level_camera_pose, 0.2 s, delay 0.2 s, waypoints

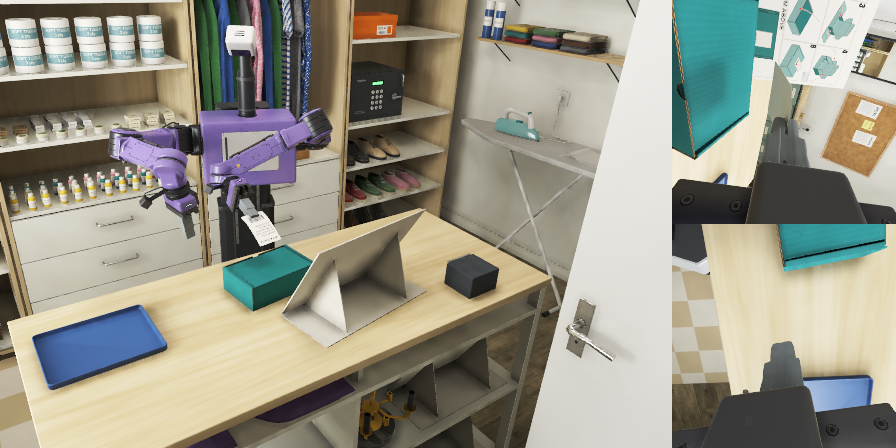R -382 709 1376, 12 99 11, 67 0 -74, 0. L -224 716 1519, 56 34 -76, 23 -94 -25, 0. Base. Camera 923, 2 44 90, 100 -4 0
R404677594512599511567500426000 L444679630556534424523406475000 B500500500

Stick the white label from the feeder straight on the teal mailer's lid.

R426682595512599511566500425001 L449695623555535424523406474001
